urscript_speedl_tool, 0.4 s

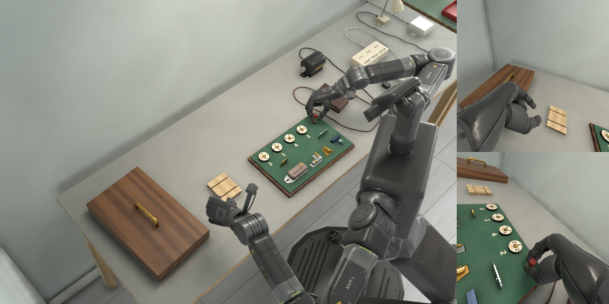R 378 1347 1206, -12 96 -25, -97 -6 24, 8, tips 16 34 124, 24 56 125, 7 59 125, -10 43 56, -22 41 51. L 23 1224 750, 15 70 69, 98 0 -21, 7, tips 15 -31 125, 15 -63 125, 6 -44 74, -10 -41 66, -22 -40 59. Base. Camera 1406, 2 80 61, 100 -3 0

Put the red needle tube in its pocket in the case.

speedl(in_tool([0.000, 0.003, 0.005, 0.06, -0.30, -0.02]), a=5) # right
rq_move(255) # right
set_thumb([0.000, 0.000, 0.000]) # right
set_index([0.000, 0.000, 0.000]) # right
set_middle([0.000, 0.000, 0.000]) # right
set_ring([0.000, 0.000, 0.000]) # right
set_little([0.000, 0.000, 0.000]) # right
speedl(in_tool([0.000, 0.000, 0.000, 0.00, 0.00, 0.00]), a=5) # left
rq_move(237) # left
set_thumb([0.000, 0.000, 0.000]) # left
set_index([0.000, 0.000, 0.000]) # left
set_middle([0.000, 0.000, 0.000]) # left
set_ring([0.000, 0.000, 0.000]) # left
set_little([0.000, 0.000, 0.000]) # left
set_base([0.000, 0.000, 0.000])
